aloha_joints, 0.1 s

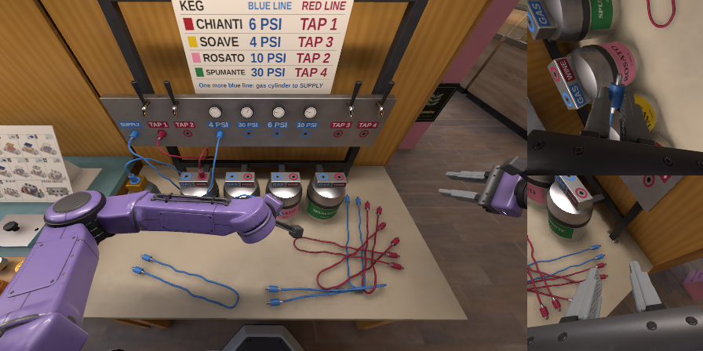R joints 107 114 84 116 91 65 -90, 460 -473 340, 69 32 -64, 71 -45 54, 38. L joints 77 29 90 124 11 94 -58, 455 -28 218, 58 -26 -77, -58 53 -62, 17. Torso joints 763. Base. Head 1 48. Camera 129 1 738, 67 1 -74, 1 -100 0
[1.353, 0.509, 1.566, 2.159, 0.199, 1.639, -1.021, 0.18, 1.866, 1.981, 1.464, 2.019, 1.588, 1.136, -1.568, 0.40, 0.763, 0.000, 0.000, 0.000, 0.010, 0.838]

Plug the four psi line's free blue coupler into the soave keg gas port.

[1.474, 0.604, 1.499, 2.292, 0.045, 1.657, -1.128, 0.00, 1.865, 1.982, 1.459, 2.021, 1.588, 1.130, -1.567, 0.40, 0.766, 0.000, 0.000, 0.000, 0.010, 0.838]
